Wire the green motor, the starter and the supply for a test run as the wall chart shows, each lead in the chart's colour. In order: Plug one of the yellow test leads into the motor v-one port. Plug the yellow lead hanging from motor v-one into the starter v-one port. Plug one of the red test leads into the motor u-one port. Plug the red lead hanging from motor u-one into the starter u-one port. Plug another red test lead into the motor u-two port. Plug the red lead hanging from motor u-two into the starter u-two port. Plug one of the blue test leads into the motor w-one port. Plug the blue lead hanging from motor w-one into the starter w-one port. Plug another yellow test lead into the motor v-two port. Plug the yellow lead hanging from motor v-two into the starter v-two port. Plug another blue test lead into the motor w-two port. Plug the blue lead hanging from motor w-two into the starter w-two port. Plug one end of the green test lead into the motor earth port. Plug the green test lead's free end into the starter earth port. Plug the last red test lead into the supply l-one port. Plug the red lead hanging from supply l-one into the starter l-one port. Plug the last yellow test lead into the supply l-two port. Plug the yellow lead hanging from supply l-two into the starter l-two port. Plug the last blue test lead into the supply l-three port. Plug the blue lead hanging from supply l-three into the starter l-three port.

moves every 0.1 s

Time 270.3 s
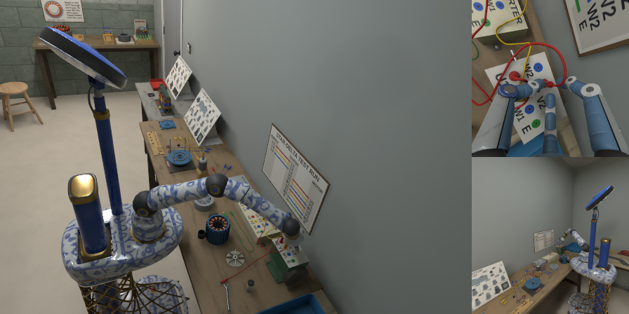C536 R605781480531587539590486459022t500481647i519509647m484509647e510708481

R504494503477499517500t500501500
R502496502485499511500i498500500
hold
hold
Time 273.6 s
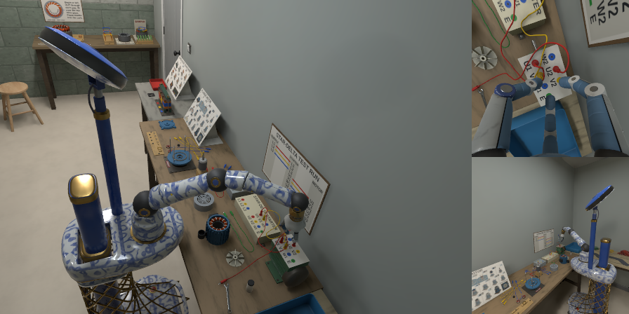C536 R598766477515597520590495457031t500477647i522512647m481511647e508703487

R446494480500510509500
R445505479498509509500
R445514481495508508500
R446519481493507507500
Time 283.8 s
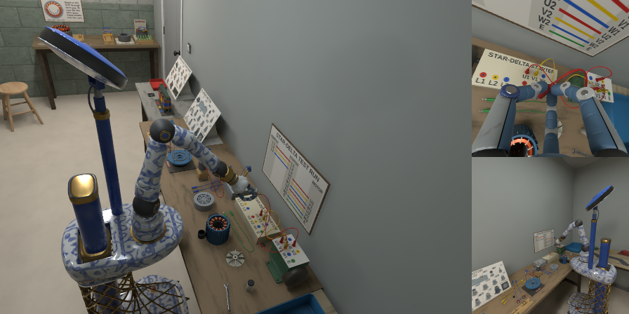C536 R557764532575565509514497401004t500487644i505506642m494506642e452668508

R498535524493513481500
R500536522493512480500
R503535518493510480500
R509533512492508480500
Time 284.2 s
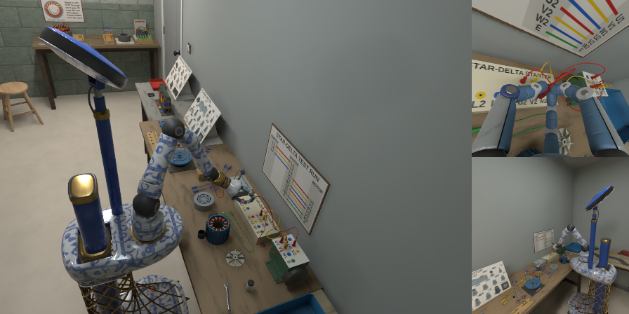C536 R558778540590543489494486401004t500487644i505506642m494506642e458683536

R514532507492506481500
R516537502493503484500
R514542499494501488500
R509540497496500493500
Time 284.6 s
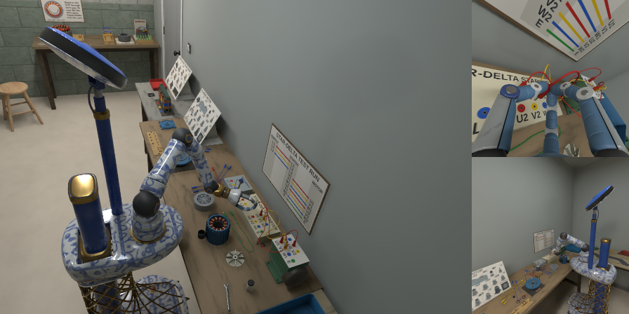C536 R564793542596520480485479403004t500487644i505506642m494506642e465708555

R504533498498500497500
R500519498t500518490i483487486m517487486
R500507499t500513493i488490491m512490491
hold
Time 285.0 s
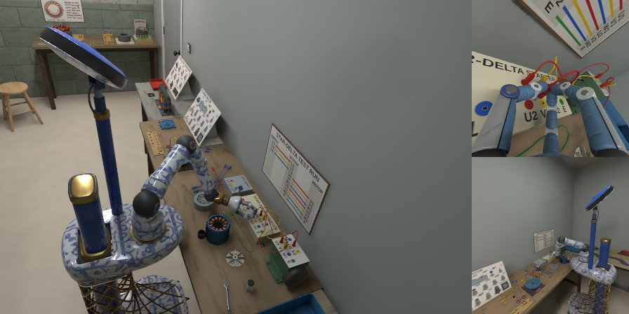C536 R565802541596517480484478404004t500486644i505506642m494506642e468717559

R500500500
hold
R499501501499500499500
R496504503498499497500
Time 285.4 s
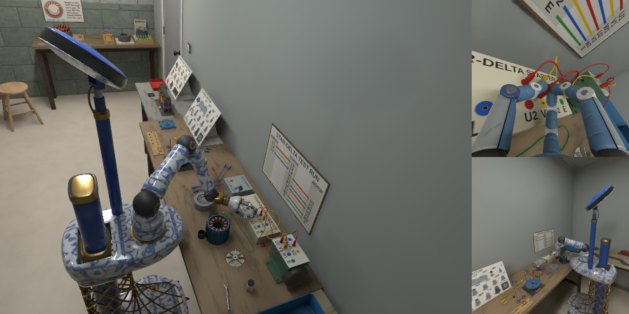C536 R565802541596517480484478404005t500486644i505507642m494506642e468718559

R494506505497499496500
R495506504
R498504501499500499500
hold
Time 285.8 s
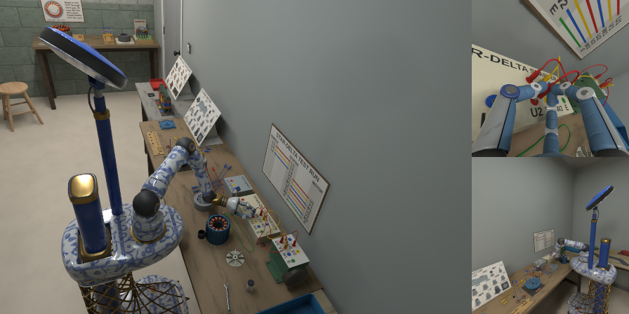C536 R563804543597513480484475404005t500486644i505507642m494506642e467722561

hold
hold
hold
hold
R501501499500500499500
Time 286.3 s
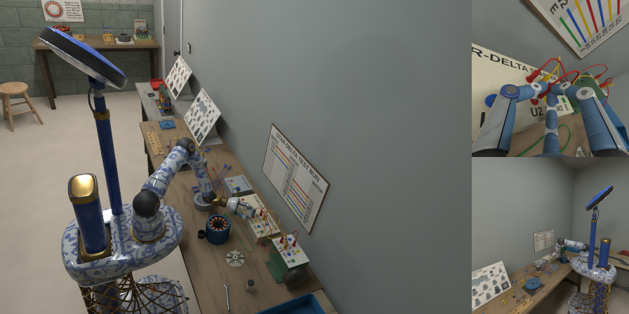C536 R563804543597513480484475404005t500486644i505507642m494506642e467722561

R502503498500500498500
R502503498
R501502499
R501501499
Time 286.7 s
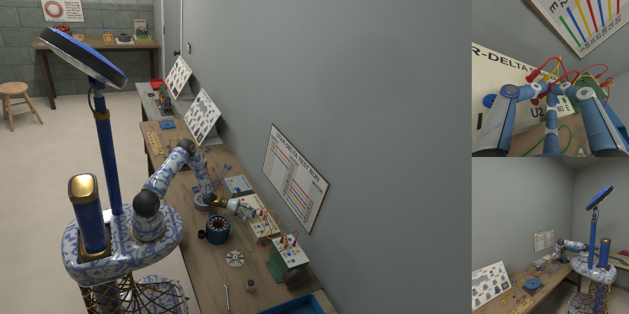C536 R563805542597511480484475405005t500486644i505507642m494506642e468724562

R500502499
R500502500
R500502500
Rt500515492i485488488m514489489
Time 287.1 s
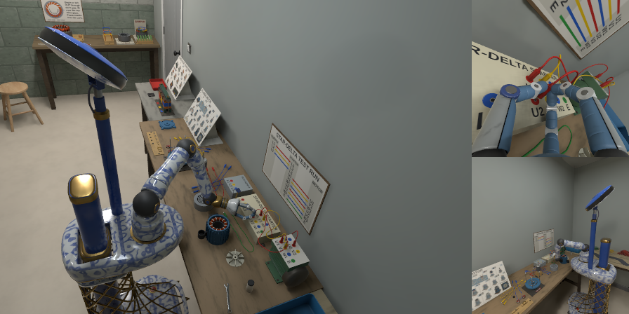C536 R564806542597511480483475404005t500486644i506507643m494506642e468725562

Rt500518490i483486485m517487486
Rt500520488i480485482m519486483
Ri480485483
Rt500522487i478484481m521485481
R499503500500500503500t500523486i477483479m523484480
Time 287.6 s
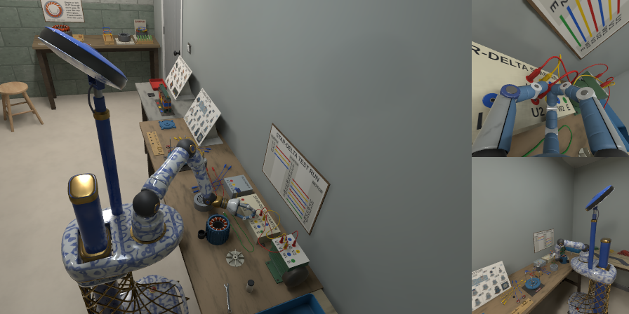C536 R564806542597511480483475404004t500487644i505507643m494507642e468725562

R497504501501500507500
R496505501501500509500
R496506500501500509500
R497507500501500507500t500518490i480485483m519485483
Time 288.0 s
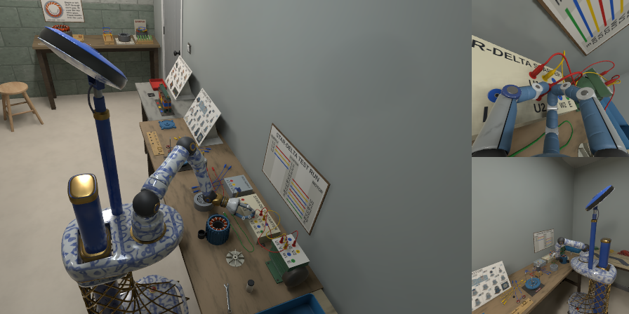C536 R562807542596520481486475404003t500489643i506507643m495507643e468720560

R498507500501500505500t500513493i484487487m514487487
Rt500509495i486488489m511489490
hold
hold
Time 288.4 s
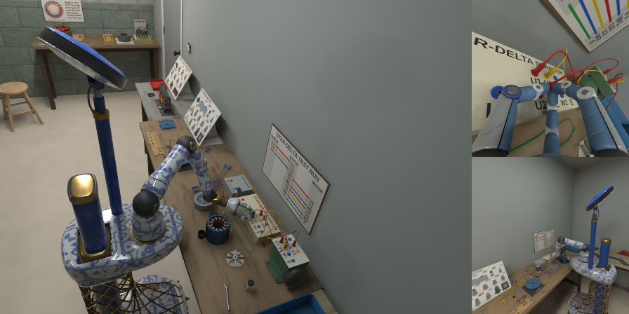C536 R562807543595523481486476404003t500490643i507507644m496507642e468718559

R500503500t500507496i488491491m508492493
R500500500500500504500t500503499i496497498m503497498
R502498500502500515500t500499500i500501500m500501500
R503496499504500526500t500499500i501501500m499501500
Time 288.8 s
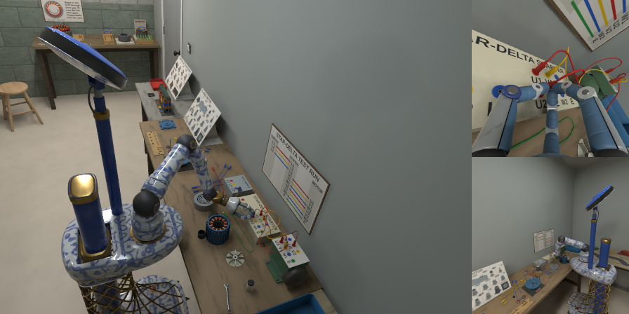C536 R562807543594527481487476404004t500489643i508508644m495507643e469713556

R503494498505499532500t500498500i501500500m498501500
R503494498504499533500t500498500i502500500m498501500
R503495499504500529500t500498500m499501500
R503496501504499524500e511480474
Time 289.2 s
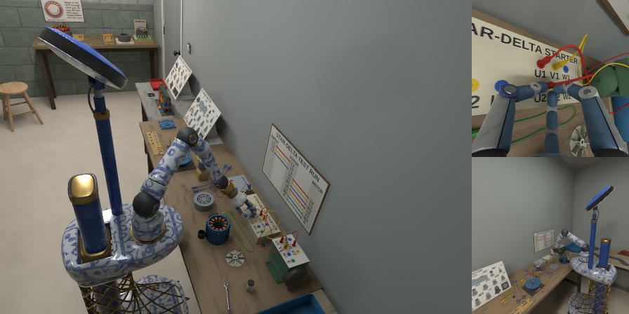C536 R562806542571568484499479402009t500486643i510509644m493508643e471696544

R503497502504498520500e530478455
R503496501504499521500
R503495501505499524500
R504494502505498527500
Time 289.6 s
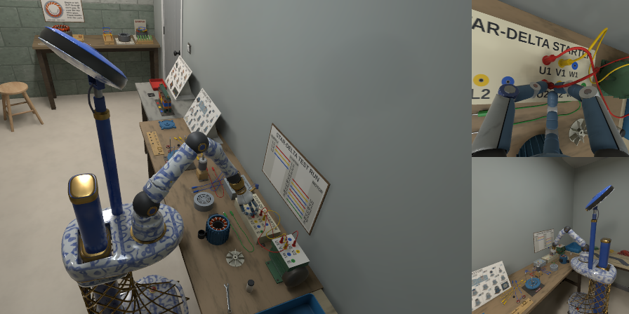C536 R563805543552585488504484401010t500486643i510509644m493509643e486689521

R505494502506498530500t500501500
R504494502507498532500e545528446
R503495501506498523500t500502500e531524463
R501497500504499510500t500501500e514512483
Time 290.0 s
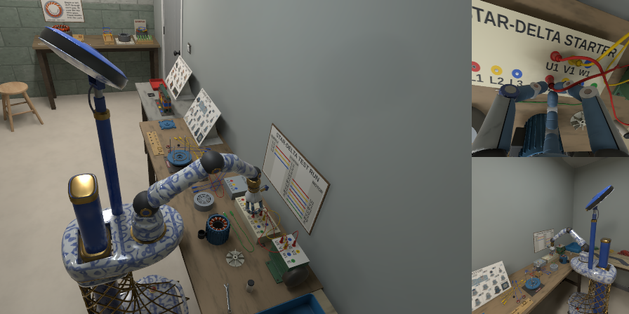C536 R564804543512599497511495401009t500487643i510509644m493509643e502697501

hold
hold
R501500500
hold
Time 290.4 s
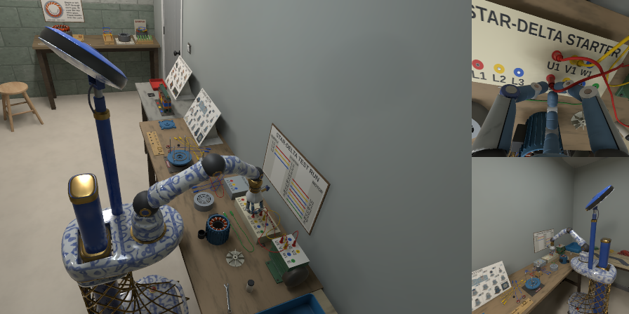C536 R563804543510599498511497401009t500488643i510509644m493509643e503698500

hold
Rt500497504i506500503m496498504
Rt500498504
Rt500500503i505500502m498497503
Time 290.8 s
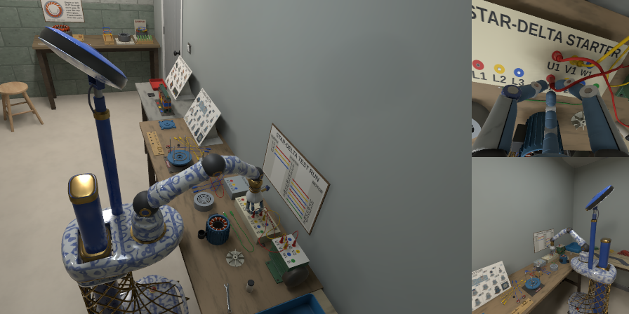C536 R563803543510599498511497401014t500485647i515509647m489507647e503698500

Rt500504500m502498500
Rt500505498i493495497m507496497
Rt500502500i499499500m501499500
Rt500501500i497498500
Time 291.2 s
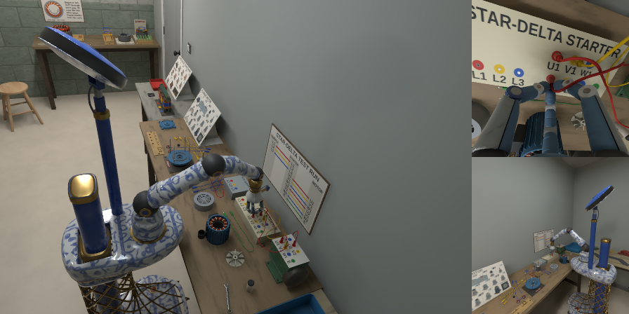C536 R564803543510599498511497401007t500489646i513508646m493504646e503698500

Rt500504498i495497497m505497497
Rt500511494i487492492m514492491
Rt500510495i488493493m513493492
Rt500505498i492495496m507496497
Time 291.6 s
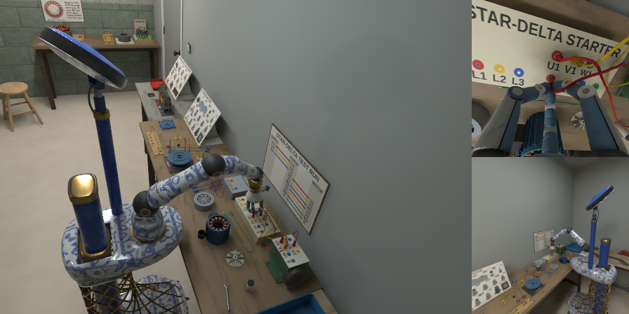C536 R563803543510599498511497401001t500493645i511506645m496502644e503698500

R501498501t500506497i491495495m508496496
R502499501i490494495m509495495e503503496
R501503501t500508496i488493494m510494494e505505494
R501506499t500509496i487493493m511494493e504505496
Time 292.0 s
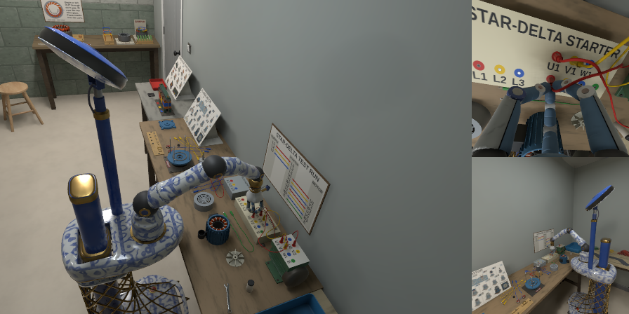C536 R564803543510599498511497401001t500492645i511506646m496502644e504699499

R500510500t500510495i486492492m512494492e504505499
R501513501t500511494i485492491m513493492
R501516500m513493492
R501518500m512493492
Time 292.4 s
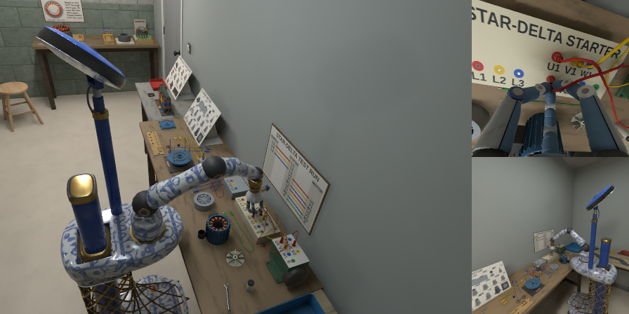C536 R564804543511599498511497401000t500493645i511505645m497502643e505700498

hold
Rt500512493i483491490m514491491
Rt500514492i480489488m517490489
Rt500515491i479489487m518489488
R500517500t500516490i478488486m519488487
R499518499i477488485m520488486
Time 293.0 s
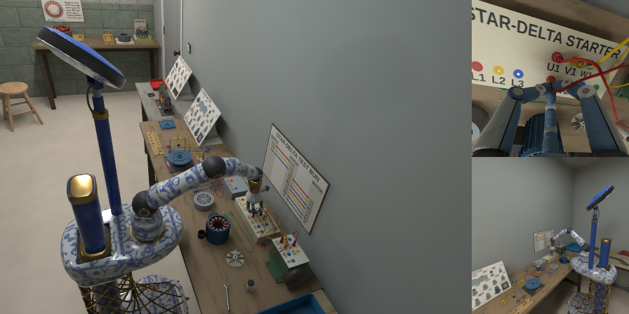C536 R564804543512599498511497401000t500493645i511506645m496503643e505700498

Rt500517489i476487484m520487485
R501518499m521487485
R503513500
R504513502
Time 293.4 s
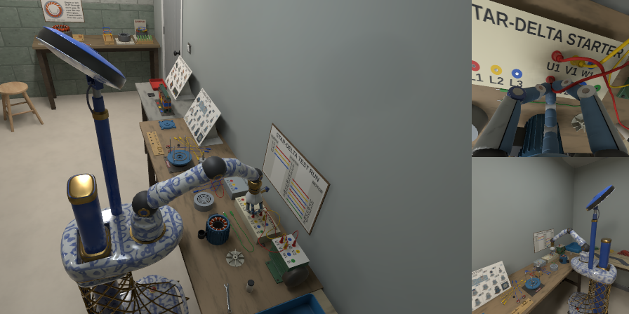C536 R563805543511599498511497401000t500493644i511505644m496503643e505700498

R504513504
R502513504
R501513504
R501512502
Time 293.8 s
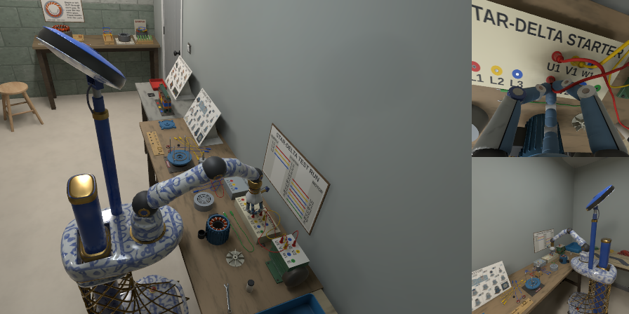C536 R563805543511599498511497401000t500494644i511506645m497503643e505700499

R501511501t500517490
hold
Ri477487484
Rt500516490i477487485m520487485
Ri478488485m519488486
R501509501t500514491i479489486m517488487
R501504501t500504496i488494493m507494495
